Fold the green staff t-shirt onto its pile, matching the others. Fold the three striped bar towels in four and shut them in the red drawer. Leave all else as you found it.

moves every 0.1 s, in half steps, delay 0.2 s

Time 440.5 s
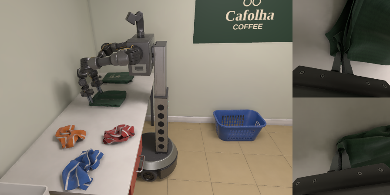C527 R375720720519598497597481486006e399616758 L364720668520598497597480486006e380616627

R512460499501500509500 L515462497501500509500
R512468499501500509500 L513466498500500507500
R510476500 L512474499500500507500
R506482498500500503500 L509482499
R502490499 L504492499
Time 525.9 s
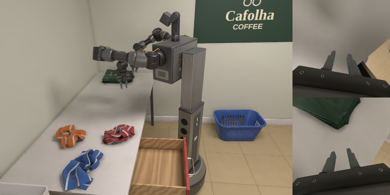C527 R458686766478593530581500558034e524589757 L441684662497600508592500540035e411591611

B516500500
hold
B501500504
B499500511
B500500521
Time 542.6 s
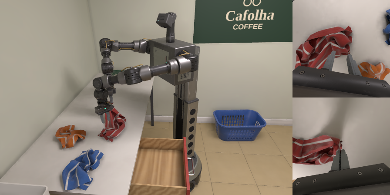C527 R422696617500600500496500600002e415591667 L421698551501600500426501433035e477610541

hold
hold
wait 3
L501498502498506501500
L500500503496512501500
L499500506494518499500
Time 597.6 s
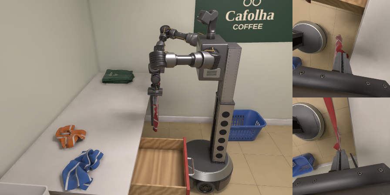C527 R520690707493600501401493514002e543586753 L508694599494600501401494514003e514591548

R451534508500500507500e493542497 L459532507
R456532507502500506500 L463528507502500506500
R461526503502500506500 L467524506502500506500e498528501
R470520502 L475518503502500506500e499530498
R481512501501500504500 L482514503e499526498
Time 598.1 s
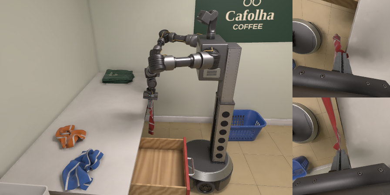C527 R508698709488599502402488513002e541595751 L498702600488599501402488514003e513597550

R491506501 L491506501e499514498
hold
R500500500
hold
hold
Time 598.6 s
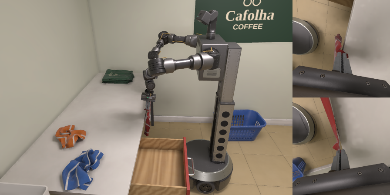C527 R504701709486599502402486513002e540596750 L495705601487599502402486513003e513601550

hold
hold
hold
hold
B502500500
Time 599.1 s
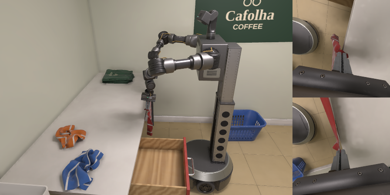C527 R504701709486599502402486513002e540596750 L495705601486599502402486513003e513601550

B508500500
B519500500
B532500500
B543500500
B552500500
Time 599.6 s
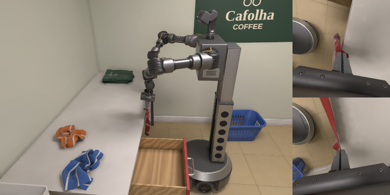C527 R500700710485599502402485513002e533596751 L491704601486599502402486513003e506601551

B559500500
B563500500
B566500500
B567500500
B566500500
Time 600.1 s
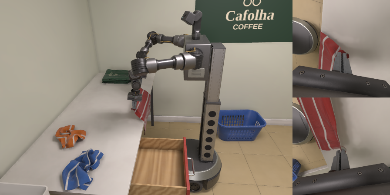C527 R471701714486599502402486513002e503596755 L461705605486599502402486513003e477601555

B561500500
B555500500
L504496499500500503500 B546500500
B536500501
B525500501
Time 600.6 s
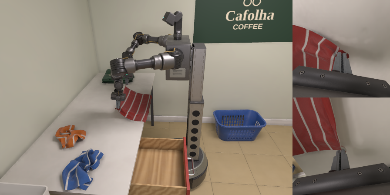C527 R439701718486599502402486513002e473596759 L429705610487599502402487513003e447601559

B514500500
hold
hold
hold
hold
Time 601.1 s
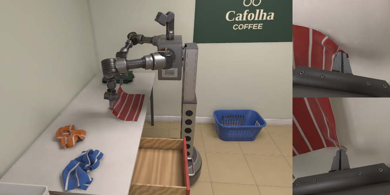C527 R430701719486599502402486513002e466596760 L421705611486599502402486513003e440601560

hold
hold
hold
hold
R494504502 L496502501
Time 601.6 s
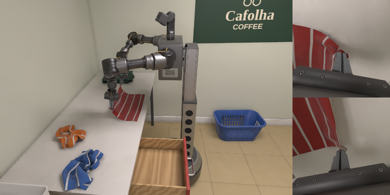C527 R430701719486599502402486513002e466596760 L421705611486599502402486513003e440601560

R482510503501500504500 L485510503500500503500
R469518505 L475518506501500504500
R463522507500500507500 L469522505500500507500
R460526509501500509500 L467524506501500509500
R459530507501502509500 L467524506501500509500
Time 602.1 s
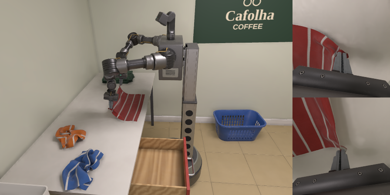C527 R426703720484599502402484513002e466599759 L418707612484599502402484513003e439603562

R459532507501502509500 L466526504501502509500
R457532506500500510500 L466528504501502509500
R460534506500500510500e498538494 L468530503501500509500
R460536506501500509500e500546493 L472530505501500509500e499522513
R465538506501500509500 L473530504501500509500
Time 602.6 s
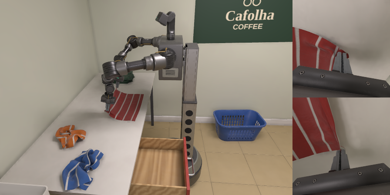C527 R416711721477597503404477513002e464607756 L409714613477597503404477514003e439609564

R465536506501500509500 L473528504501500509500
R471538504500500507500 L478530503500500507500
R473532504502500506500 L480524502502500506500
R481526504501500504500 L486520500501500504500
R487518502501500504500 L490514500
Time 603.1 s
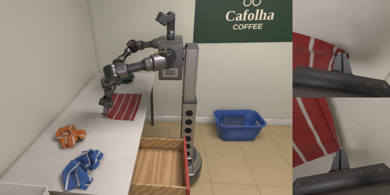C527 R407720723471596504405471513002e464616752 L403721614471596504405471513003e439615567

hold
L500502500501500502500
R500498500
hold
hold
